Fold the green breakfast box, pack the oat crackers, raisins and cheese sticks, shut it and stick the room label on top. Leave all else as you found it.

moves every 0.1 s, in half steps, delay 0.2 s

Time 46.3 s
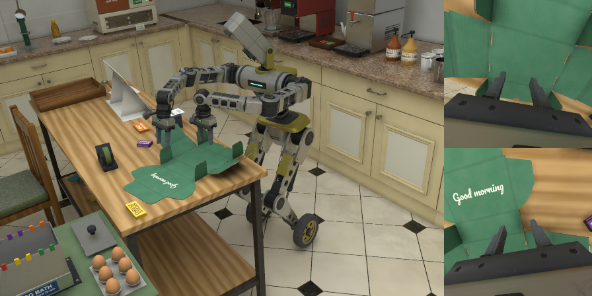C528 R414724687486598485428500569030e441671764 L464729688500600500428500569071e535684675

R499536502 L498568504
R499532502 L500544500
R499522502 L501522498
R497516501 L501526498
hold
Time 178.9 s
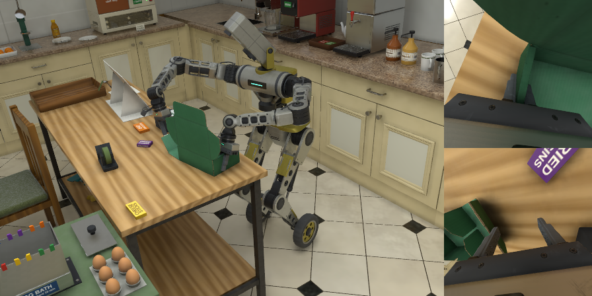C528 R415732736521595479445530578080e425668814 L480744659474593473429500571009e565685662

R551450440512484517500e518452426
R553460437516482521500e527448413
R553472437520482523500
R551484440520488523500
R551494445517496519500
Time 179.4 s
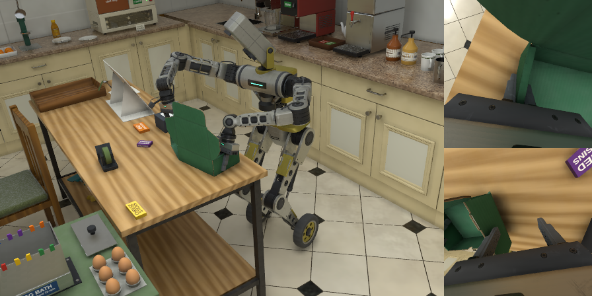C528 R429718720509599492431512571080e430657795 L480744659474593473429500571009e565685662

R545510453511500510500
R536524462
R528532469
R526536470
R521536475
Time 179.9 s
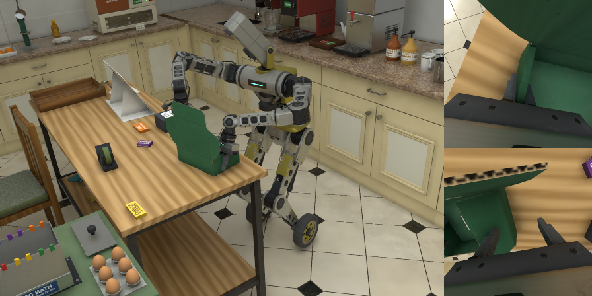C528 R440720709500600500429500570079e437656779 L480744659474593473429500571009e565685662

R516536481e509508482
R507540486496500505500
R498544486491500509500
R491546482484500515500
R485546481480500519500
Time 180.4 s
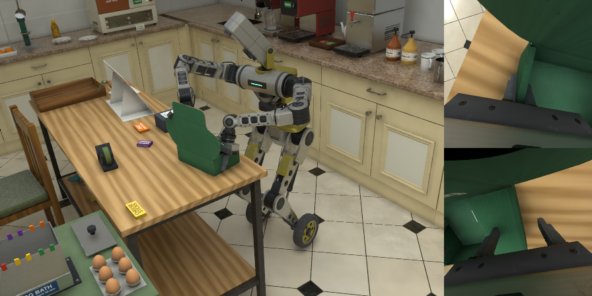C528 R444728704498600498429500570080e438658775 L480744659473593473429500571009e565685662

R482542482478500523500
R480540486478500523500
R478538490479500521500
R479536492483500516500
R487532496489500510500e490518502
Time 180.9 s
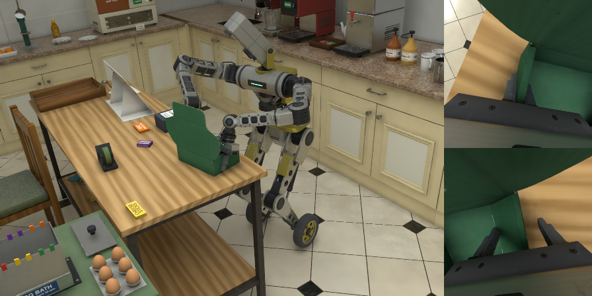C528 R440739701480596480429500570080e437658776 L480744659473593473429500571009e565685662

R494530499e488526501
R496526500
R496518498
R496518498
hold
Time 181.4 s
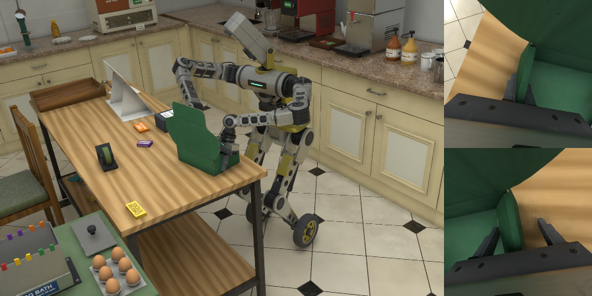C528 R438744700474593472428501570080e436662777 L480744659473593473429500571009e565686662

hold
R496510498502500501460
R496504498502500501460
R496502498502500501460
R495502497501502503463
hold
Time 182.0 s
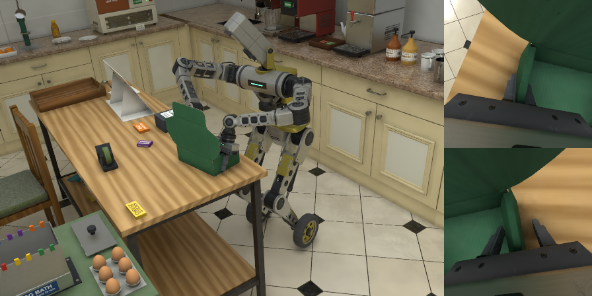C528 R439744700475593473428501569036e436662777 L480744659473593473429500571009e565686662

hold
R498514495
R501520494
R501528494
R501536494500498500497
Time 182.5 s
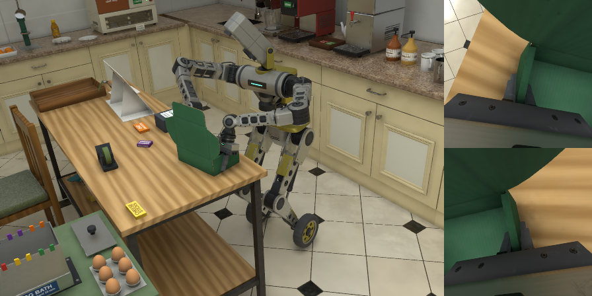C528 R438744701474593474429500571011e436661777 L479744659473593473429500571009e565686662

R501540494500498500500
R501544494
hold
R501544494
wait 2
R500532496501498498496
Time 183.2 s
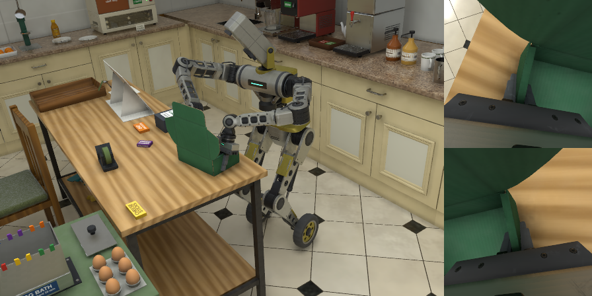C528 R438744701473593473429500571010e436662777 L479744659473593473429500571009e565686662

R499522497501498498504
R499514497
R500508496
R500506496
hold
R500514496
R500522496
R500528496
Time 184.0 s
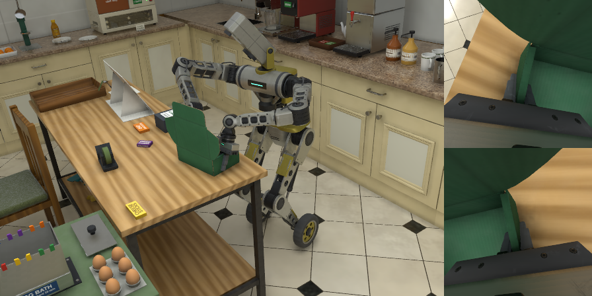C528 R438744701474593474429500571010e435662777 L479744659473593474429500571009e565686662

R499536497
R499542497
R499546497
R499548497
hold
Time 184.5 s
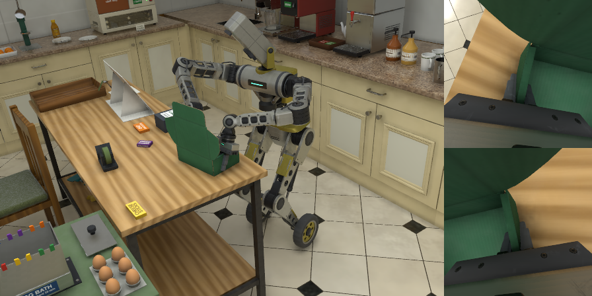C528 R438744701474593473429500571010e435662777 L479744659473593474429500571009e565686662

hold
R499536497502498501490
R499524497
R497516496
R497508496
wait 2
R499516497
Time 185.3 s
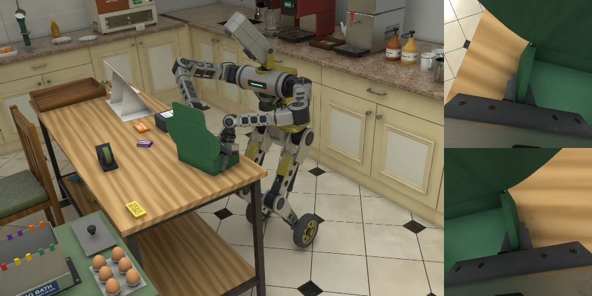C528 R438744701473593474429500571009e435662777 L479744659473593474429500571009e565686662

R499524497
R499532497
R499538497
R499540497
hold
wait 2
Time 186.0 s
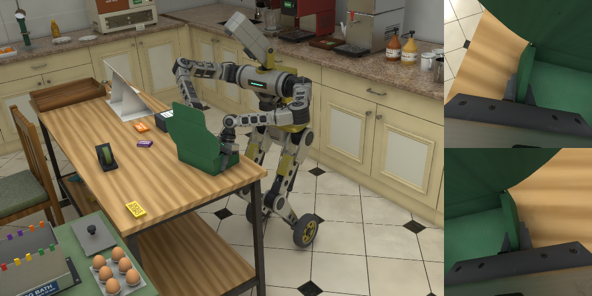C528 R438744701473593474429499571009e435662777 L479744659473593474429500571009e565686662

hold
hold
hold
hold
R499544497
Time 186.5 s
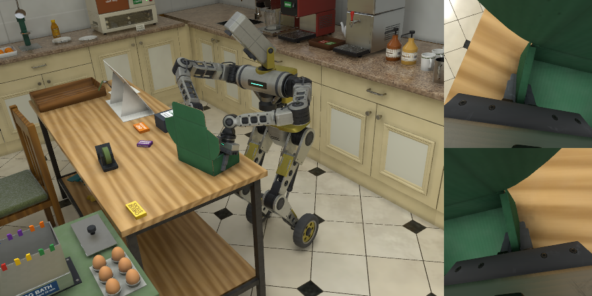C528 R438744701473593474429499571009e435662777 L480744659473593474429500571009e565686662

R499550497
R499554497e492534494
R499556497e488540497
hold
hold
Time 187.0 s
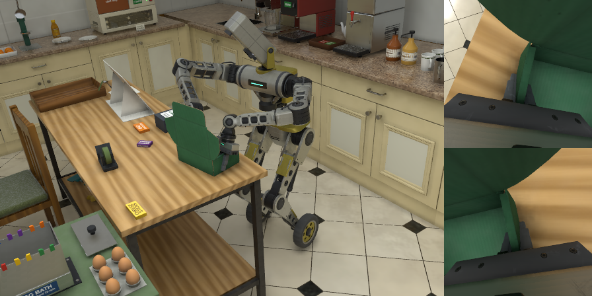C528 R438745701473593474429499571009e434664777 L480744659473593474429500571009e565686662

hold
hold
hold
R499528497500498500517 L502514501501498498517
R500498496 L500496504
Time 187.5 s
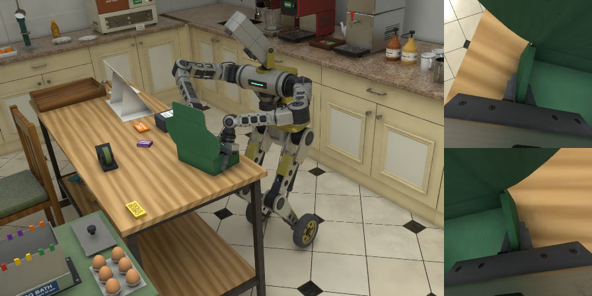C528 R438745701473593474429499571009e434665778 L480744659473593474429500571009e565686662

R498466495 L500466504
R498442495 L499440502
R500450500 L501450498
R500476500 L501480498
L498498499
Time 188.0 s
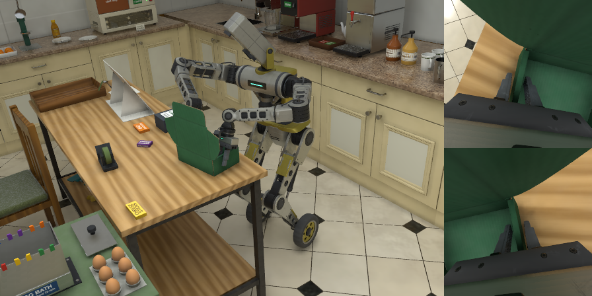C528 R438736701474593474429500570026e434661780 L480735659474593474429500570026e565681662

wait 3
R500502500
hold
hold
R501502503 L503504499
hold
L500502500
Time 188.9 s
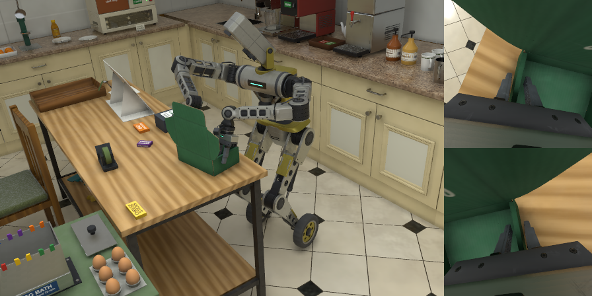C528 R438735700474593474429500570026e434660780 L479735659474593474429500570026e565681662

hold
hold
R500496500 L500496500e504490500
R500484500e502480501 L500484500e502478501
R500466500e502464501 L500466500e502466501
R501452498e502456501 L500454500e502458501
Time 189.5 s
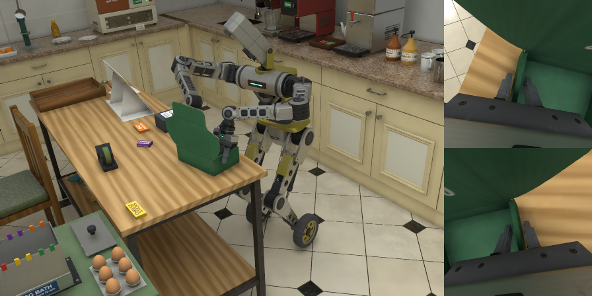C528 R438734701474593474429500570026e434659781 L480733659474593474429500570026e565679662

R500456500e499460502 L500456500e503460499
R500458500e499460502 L500458500e503460499
R500462500e500460500 L500462500e503460499
R500472500e499464497 L500472500e501464498
R500488500e499478497 Le501480498
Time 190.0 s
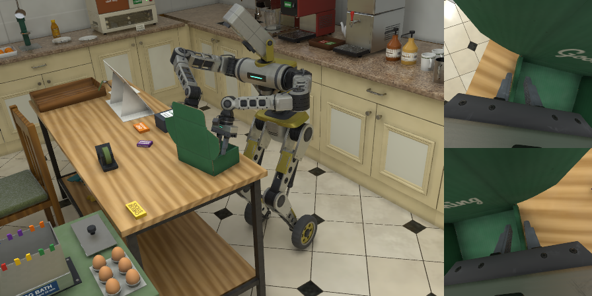C528 R438722701474593474429500570026e435647781 L480721659474593474429500570026e565668662

L500500500
hold
hold
hold
R474496541499522493540 L546486491512478494500
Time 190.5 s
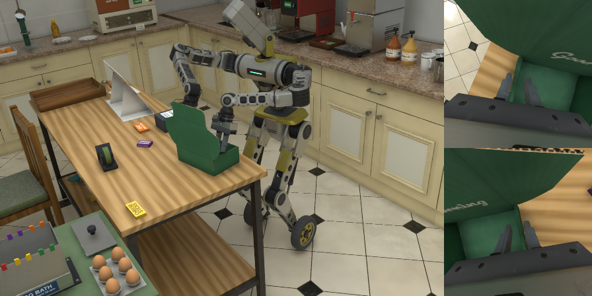C528 R438720701474593474429500570026e435645780 L480720659474593474429500570026e565665662

R449494582499544488540 L591474482526456488500
R439492604497556488540 L612464481531446486500
R440494602497556488526 L612466481532446484500
R438494601500556487500e483498590 L612466481532444484500
R436494600500556487500e484512588 L602468483530448483500
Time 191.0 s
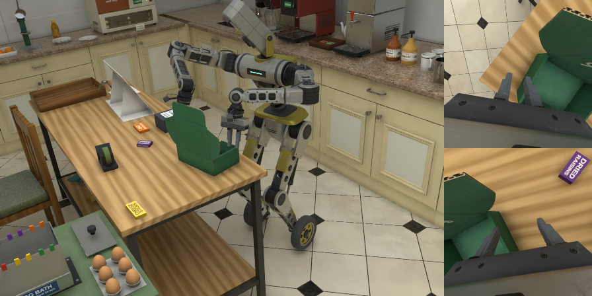C528 R425719723474595483463507593092e429644798 L503713655492599489407497536026e578663661

R432496594500554487500e485528586 L565478489519468489500
R426502589500554487500 L524492496507488495500
R421504586500554487500 L504500502
R422502584497554488500e497534565
R420504583497554488500e499536557
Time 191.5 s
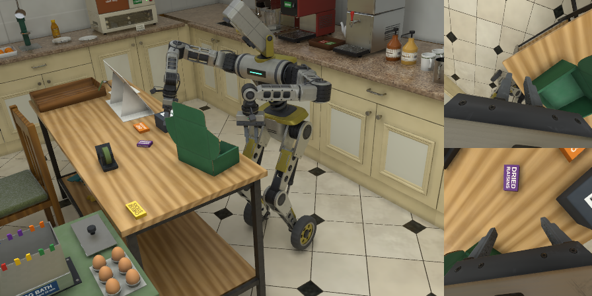C528 R408718745480598492509510599092e426650819 L514709653500600499401500517026e586662662

R420506583500554487500
R421504582500554487500
R421504580499554488500
R421504582499554488500
R421504580500554487500
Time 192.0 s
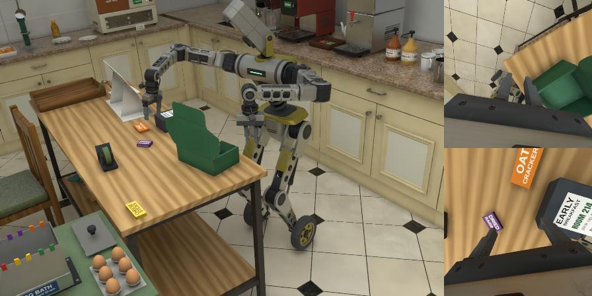C528 R386720770491600499561507579092e427657831 L515709653500600499401500517026e586662662

R425506577500554487500
R431512569499550488500e494504484
R452526548499534493500
R473540525
R489548508502504501500
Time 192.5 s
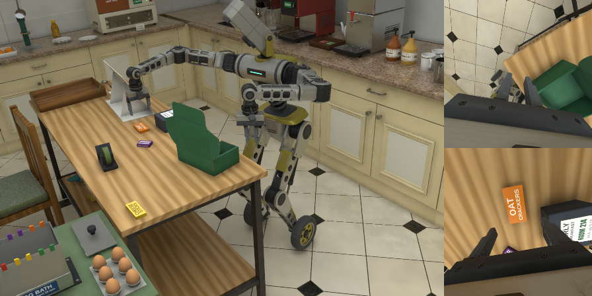C528 R370723786501600499587500549092e426660830 L514709653500600499401500517026e586662662

R497548501
R500534500
R500518500
hold
hold
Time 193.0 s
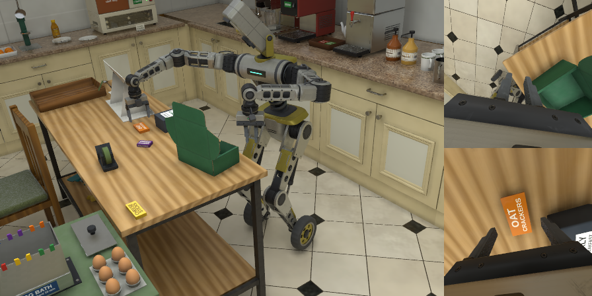C528 R369733787500600500588500548092e425663829 L514709653500600499401500517026e586662662

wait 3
L501498498
R502498501
hold
R500500500
hold
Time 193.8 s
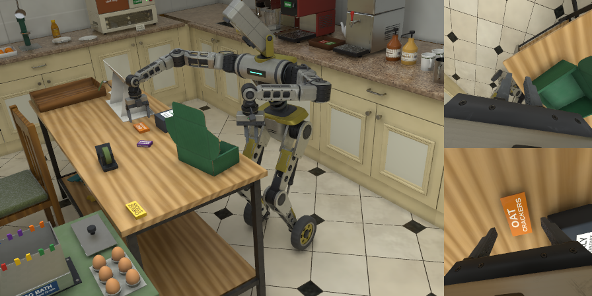C528 R369732787500600500588500548092e425663829 L515709653500600499402500517026e586662662

R500504500
R501524503500498500500
R500544504
R497554505
R498550504
R501538503
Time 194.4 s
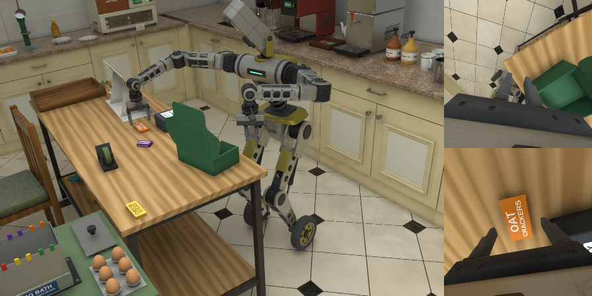C528 R368741788500600500587499549092e425666828 L515709653500600499401500517026e586662662

R500526500
R500512500
R500504500
hold
R500500500
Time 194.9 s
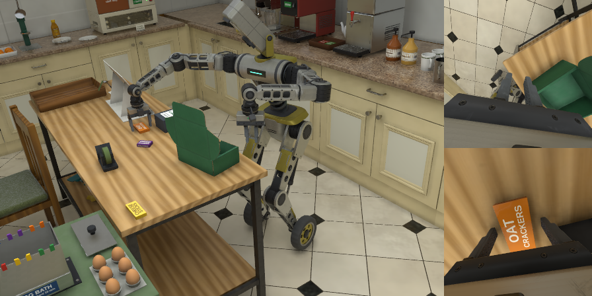C528 R369746788500600500587500549092e425668827 L515709653500600499401500517026e586662662

R500500500500498500463
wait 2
R500500500500500500496
R500498500
R500486500
R500468500
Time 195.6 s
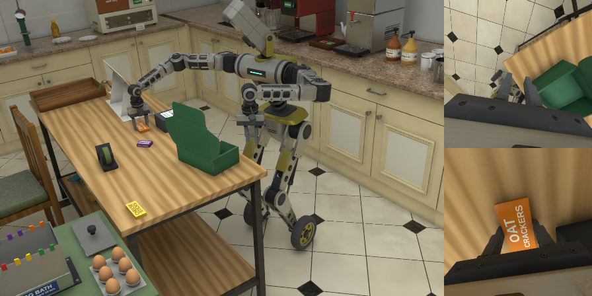C528 R369746788500600500587500549057e425668827 L515709653500600499401500517026e586662662

R500434500
R501408498
R507402495500498500500
R519414485500494500500
R540446464500480500500
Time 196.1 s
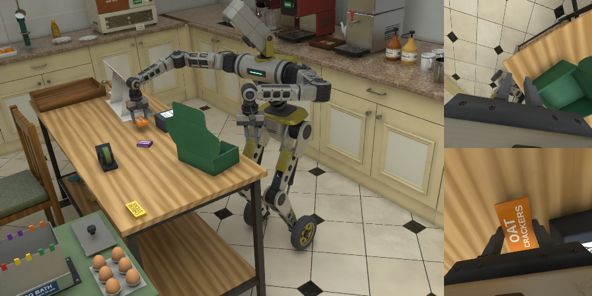C528 R369728788500600500587500550057e426662831 L515709653500600499401500517026e586662662

R562476441501466498500
R575492427501460498500
R579496425500458500500
R580498426498458499500
R580500426498460499500
